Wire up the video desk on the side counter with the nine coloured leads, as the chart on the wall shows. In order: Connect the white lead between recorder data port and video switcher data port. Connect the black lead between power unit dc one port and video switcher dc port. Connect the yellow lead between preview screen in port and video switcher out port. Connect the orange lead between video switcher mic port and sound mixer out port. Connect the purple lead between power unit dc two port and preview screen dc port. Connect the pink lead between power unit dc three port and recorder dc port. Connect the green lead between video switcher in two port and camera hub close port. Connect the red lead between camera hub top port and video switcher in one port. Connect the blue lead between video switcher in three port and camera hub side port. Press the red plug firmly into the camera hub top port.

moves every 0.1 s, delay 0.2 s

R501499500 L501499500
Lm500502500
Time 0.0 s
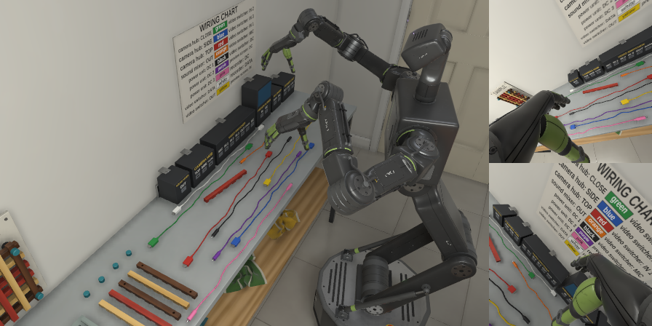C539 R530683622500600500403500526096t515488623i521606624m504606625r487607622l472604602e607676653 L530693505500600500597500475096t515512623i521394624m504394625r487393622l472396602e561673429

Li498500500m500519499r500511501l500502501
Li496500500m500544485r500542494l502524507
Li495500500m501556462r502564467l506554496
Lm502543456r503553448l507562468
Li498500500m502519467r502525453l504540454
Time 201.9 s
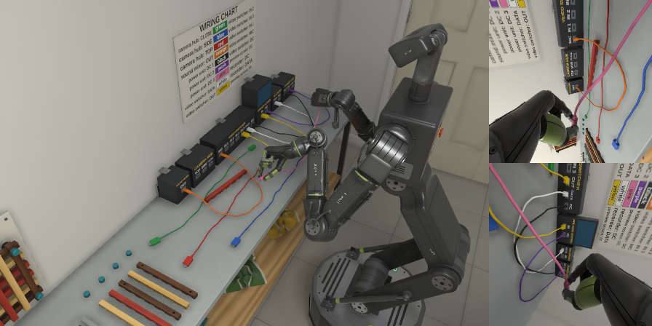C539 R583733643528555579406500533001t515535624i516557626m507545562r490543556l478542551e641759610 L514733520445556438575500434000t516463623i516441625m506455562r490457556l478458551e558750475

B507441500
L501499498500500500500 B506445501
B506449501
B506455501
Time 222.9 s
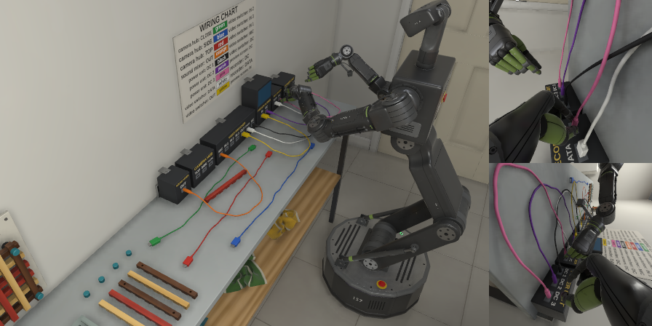C539 R578746723430561537452499412010t515529624i515564625m506544574r490540566l479539560e671748687 L544761697432560543446500416000t514464625i517444625m507455562r490457556l478458551e571729582

L498498499499500500500
L497498499498500498500
L496498500
R500499498 L495498501500499499500
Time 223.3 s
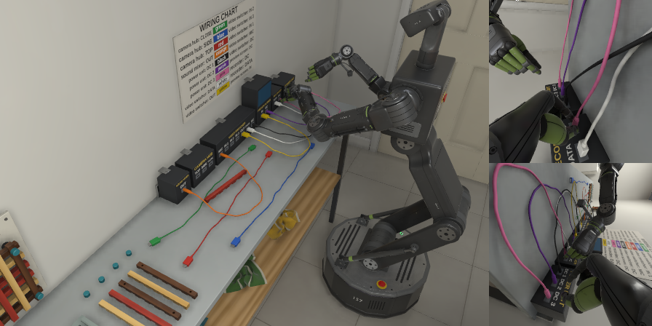C539 R578746723430561537452499412010t515529624i515564625m506544574r490540566l479539560e671748687 L544761697433561542446499416000t515463625i517444625m507455562r490457556l478458551e571727583

L494498501500499499500
L493498501
L492498501
L491499501500500501500
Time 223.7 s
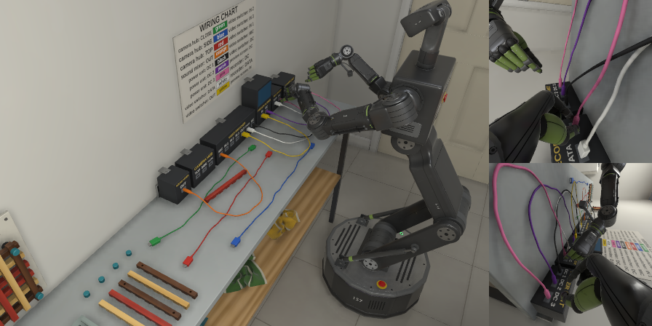C539 R578746723430561537452499412010t515529624i515564625m506544574r490540566l479539560e671748687 L543761698434563542446500416000t518463625i517444625m507455562r490457556l478458551e571726584

L490500501
L491501501t498472487
hold
hold
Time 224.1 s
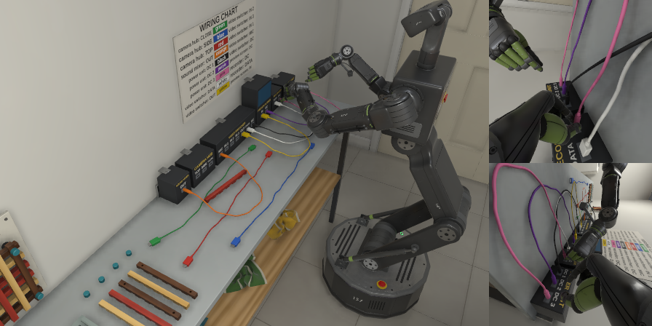C539 R578745723430561537452499412010t515529624i515564625m506544574r490540566l479539560e671748687 L543760698434563542446500416000t523462624i517444625m507455562r490457556l478458551e571725585

Lt496473488
L492502500500499500500
L493501500499499499500i505526487
L493500500499499498500
L494500499498500497500
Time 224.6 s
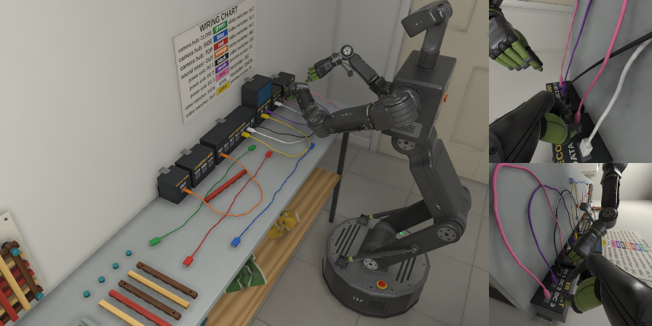C539 R578745723430561537452499412010t515529624i515564625m506544574r490540566l479539560e671748687 L542760698435563542446500416000t522461624i517444625m507455562r490457556l478458551e571725585

L494500499498500497500e495489504
L492500500499499498500e496489504
L491500501e498491504
L490500501e498491504
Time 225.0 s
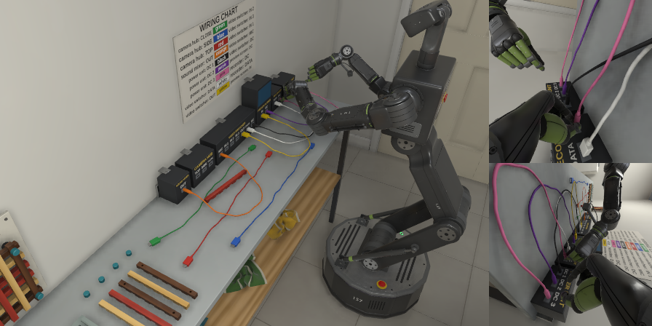C539 R578746723430561537452499412010t515529624i515564625m506544574r490540566l479539560e671748687 L542760698438568540446500416000t522461624i516444625m507455562r490457556l478458551e569721586

L490501501e498493504
R499500500 Lt498479490i504520490
Lt498478489i504521489
Lt494503502i499496502m500501506r500502505l501502504
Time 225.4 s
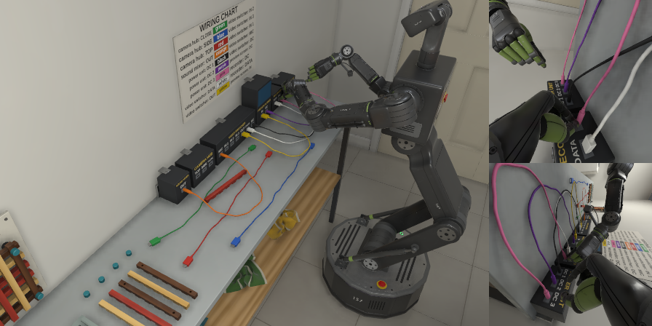C539 R578745723430561537452499412010t515529624i515564625m506544574r490540566l479539560e671748687 L541759698438568540446501416000t521456623i517449623m507455562r490457556l478458551e568719587

Lt494501502i499499502m500501512r500503510l501503509
Lt494516502i498485502
L496503499t496514500i498482501r500501506
L497501499t495516499i498479500
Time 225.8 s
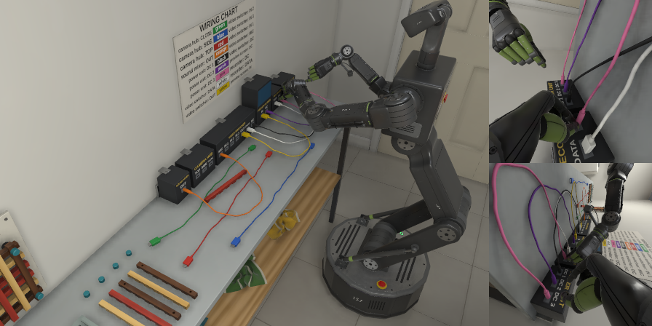C539 R578745723430561537452499412010t515529624i515564625m506544574r490540566l479539560e671748687 L541759698438568540446501416000t519460625i517449625m507457570r490460562l479461557e568719587

L498498498t495514499i498482500
L499495497t494512500i498487500
L500494496t495507500i499489500
L501495497t498492500i501507500m500500499r500500499l500500499
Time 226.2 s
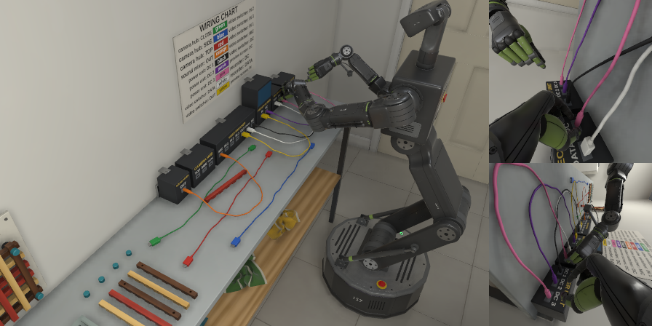C539 R578746723430561537452499412010t515529624i515564625m506544574r490540566l479539560e671748687 L541759699438568540446500416012t518471623i515432624m507456574r490460566l479461560e568719586

Lt501479496i503521497m500500497r500500497l500500497
L501497498t502470491i504531492l501500497
Lt502476491i503523492m500500497r500500497
L502498498t498515504i498490504m499500503r500500502l500500502
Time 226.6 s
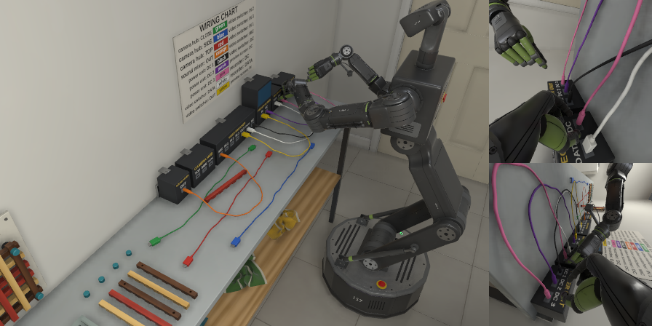C539 R578746723430561537452499412010t515529624i515564625m506544574r490540566l479539560e671748687 L541758698438568539447500415002t516464622i516438623m507456572r490460564l479461558e567719585

L502498498m499500502r500500502l500500502
Lt499517505
Lm500500501r500500501l500500501
hold
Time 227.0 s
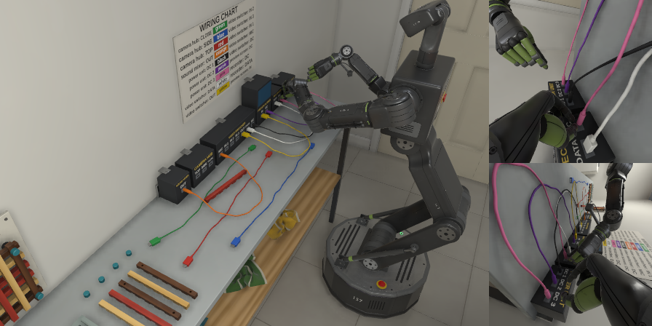C539 R578746723430561537452499412010t515529624i515564625m506544574r490540566l479539560e671748687 L542758698438568539447500415008t515469624i515436625m506456573r490460565l479461559e567719585

hold
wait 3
L502499499
L502499498
L504499497
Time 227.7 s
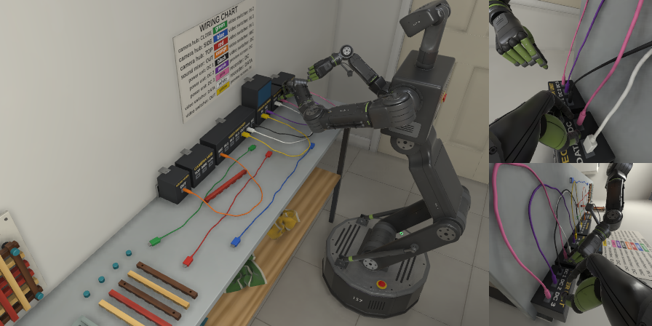C539 R578746723430561537452499412010t515529624i515564625m506544574r490540566l479539560e671748687 L542758698438568539447500415014t515474625i515434626m506456574r490460566l479461559e567719585

L506499495
L510499492501500501500
L512501491502500502500
L512505492503499505500
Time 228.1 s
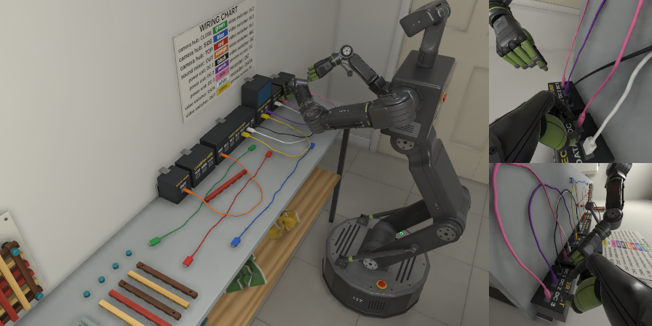C539 R578746723430561537452499412010t515529624i515564625m506544574r490540566l479539560e671748687 L544758697438567540447500415014t515474625i515434626m506456574r490460566l479461559e567721583

L510508495504498508500
L507508496504498508500
L506505497504499507500
hold
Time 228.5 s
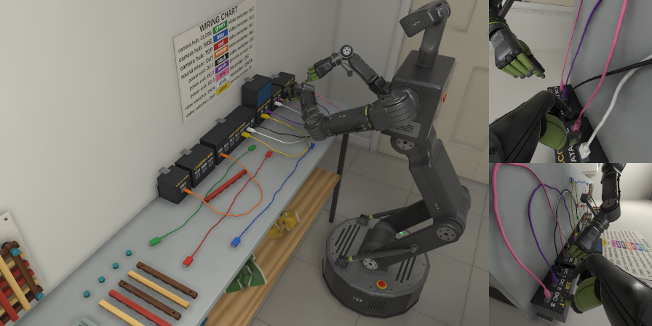C539 R578746723430561537452499412010t515529624i515564625m506544574r490540566l479539560e671748687 L548761694431560542448500415014t515474625i515434626m506456574r490460566l479461559e570729579

hold
hold
hold
hold
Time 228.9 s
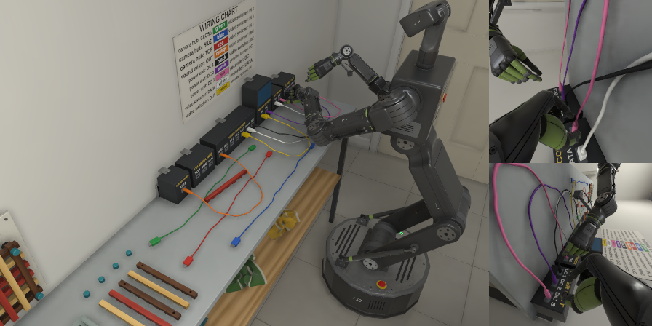C539 R578746723430561537452499412010t515529624i515564625m506544574r490540566l479539560e671748687 L549761694429555543448500414014t515474625i515434626m506456574r490460566l479461559e571731579

L501502499t500493500i500506500
L501504499
Li501506500
Lt500494500i501507500
Lt500495500i501506500
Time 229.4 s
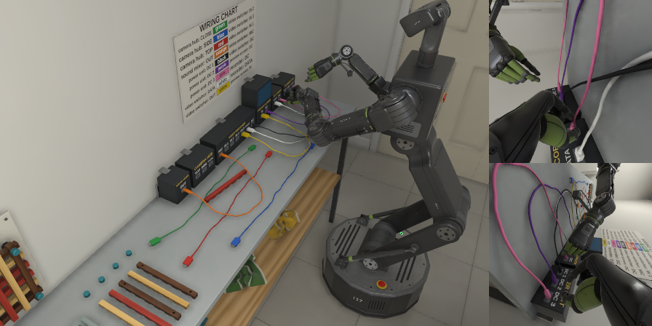C539 R578746723430561537452499412010t515529624i515564625m506544574r490540566l479539560e671748687 L549763694429555543448500414006t515468625i515439626m506456574r490460566l479461559e571731579

Lt500495500i501506500
Lt500494499i501507499
Lt500497499i500504499
Lt500493497i501508497m500500498r500499499l500500499
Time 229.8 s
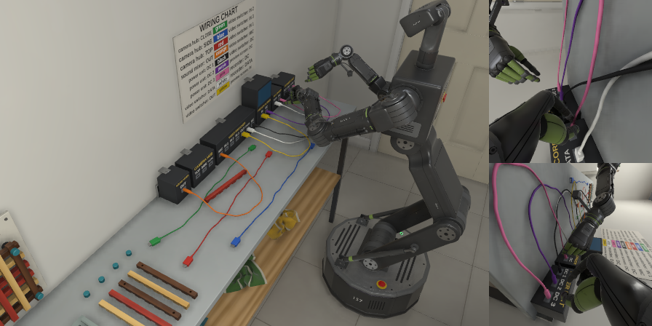C539 R578746723430561537452499412010t515529624i515564625m506544574r490540566l479539560e671748687 L549763694429555543448500414000t515463625i516444626m506456574r490460566l479461559e571731579

Lt501489496i502511495m500500497r500500497l501500497
hold
Lt501488496i502512496m500500497r500500497
Lm500500497r500500497l500500497
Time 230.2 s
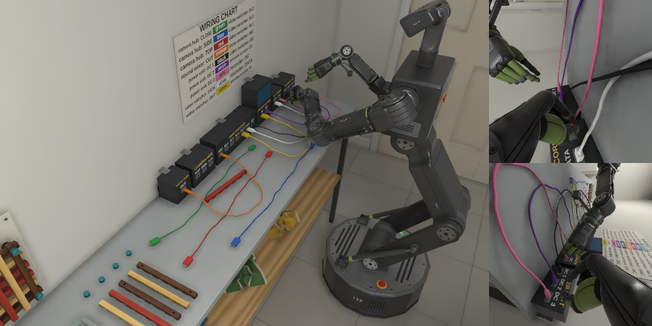C539 R578746723430561537452499412010t515529624i515564625m506544574r490540566l479539560e671748687 L549763694429555543448500414000t515463624i517446625m506456572r490460563l479461557e571731579

Lm500500497
L500498499t501488496m500500497r500500497
Lt501487496i502512495m500500497r500500497l500499498
L500497499i502513495m500500497l500499498
L499496499m500500497r499499498l500499498
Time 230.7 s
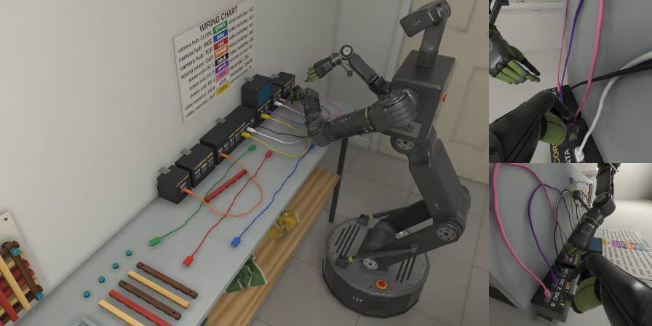C539 R578746723430561537452499412010t515529624i515564625m506544574r490540566l479539560e671748687 L549763694429556543448500414000t515463624i517446626m506456568r491460560l479461554e571731579

L498495499m500500497l500499498
L496496500t501486495i502514494m500499498
L495497500t501485495m500499498r500499499l500499499
L495498500500499501500
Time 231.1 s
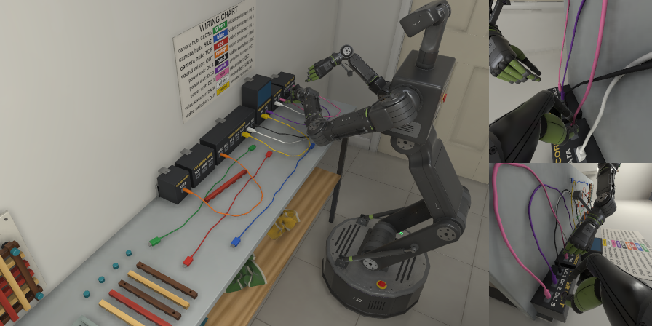C539 R578746723430561537452499412010t515529624i515564625m506544574r490540566l479539560e671748687 L549761694429556543448500414000t516463624i517446626m506456564r490459557l478459552e571730579

L495499499r500499499
L495499499
hold
Lr500498499
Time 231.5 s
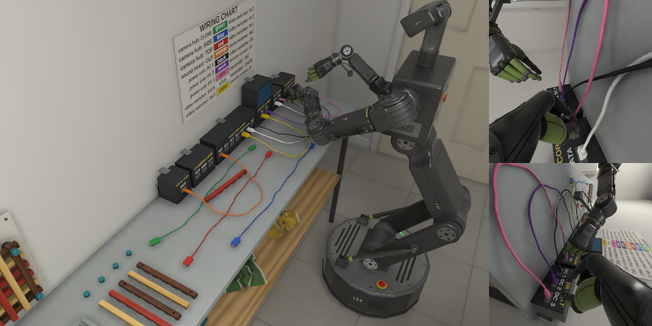C539 R578746723430561537452499412010t515529624i515564625m506544574r490540566l479539560e671748687 L549761694428556542449499414000t517462624i519446626m506455563r490458557l478459551e571730579

hold
L496499500
hold
L496499501
L494498501
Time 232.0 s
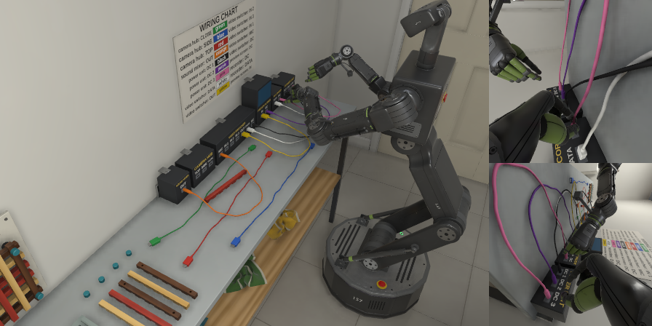C539 R578746723430561537452499412010t515529624i515564625m506544574r490540566l479539560e671748687 L549761694428556542449500414000t517462624i519446626m506455563r490457556l478459551e571730579

L493498501
L491498501
L490499501
L490498501
